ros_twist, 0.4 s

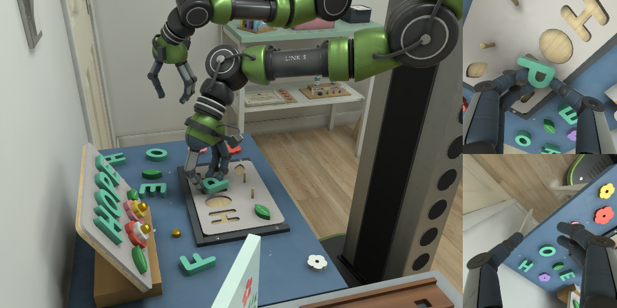R 447 -292 882, 0 0 -100, -69 72 0, 50, tips 0 -34 145, 12 33 147, -12 33 147. L 464 -6 796, 0 1 -100, 90 43 0, 25, tips 0 22 145, 12 -24 147, -12 -16 145. Base. Camera 709 667 1268, -35 -79 -50, -91 41 0

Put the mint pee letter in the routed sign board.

right_twist: {linear: {x: 0.000, y: 0.000, z: 0.000}, angular: {x: 0.00, y: 0.00, z: 0.00}}
right_gripper: {position: 0.051}
right_thumb: {thumb_x: 0.000, thumb_y: 0.000, thumb_z: 0.000}
right_index: {index_x: 0.000, index_y: 0.000, index_z: 0.000}
right_middle: {middle_x: 0.000, middle_y: 0.000, middle_z: 0.000}
left_twist: {linear: {x: -0.004, y: -0.011, z: 0.001}, angular: {x: 0.00, y: -0.01, z: -0.65}}
left_gripper: {position: 0.011}
left_thumb: {thumb_x: 0.000, thumb_y: 0.000, thumb_z: 0.000}
left_index: {index_x: 0.000, index_y: 0.000, index_z: 0.000}
left_middle: {middle_x: 0.000, middle_y: 0.000, middle_z: 0.000}
cmd_vel: {linear: {x: 0.000, y: 0.000}, angular: {z: 0.000}}
